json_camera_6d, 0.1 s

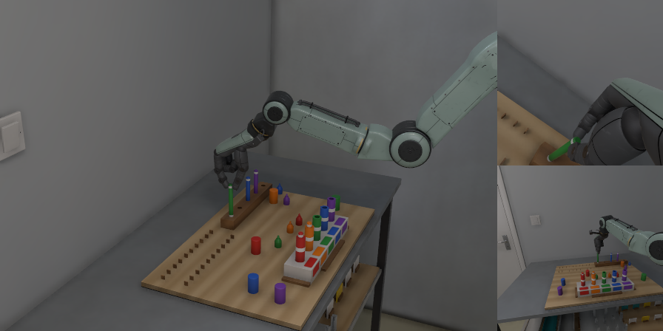R -47 49 1814, -1 92 40, -91 -17 38, 0, tips 19 45 148, 21 71 149, 8 52 83, -14 48 74. Base. Camera 899, 0 -92 -39
{"arm": {"position": [-0.047, 0.049, 1.814], "rotation": [-0.419, 0.355, -0.836, -0.908, -0.175, 0.381], "gripper": 0.000, "thumb": [0.019, 0.045, 0.148], "index": [0.021, 0.071, 0.149], "middle": [0.008, 0.052, 0.083], "ring": [-0.014, 0.048, 0.074]}, "base": [0.000, 0.000, 0.000]}

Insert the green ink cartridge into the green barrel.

{"arm": {"position": [-0.035, 0.019, 1.793], "rotation": [-0.419, 0.355, -0.836, -0.908, -0.173, 0.382], "gripper": 0.000, "thumb": [0.021, 0.055, 0.145], "index": [0.023, 0.060, 0.146], "middle": [0.008, 0.052, 0.081], "ring": [-0.014, 0.049, 0.072]}, "base": [0.000, 0.000, 0.000]}
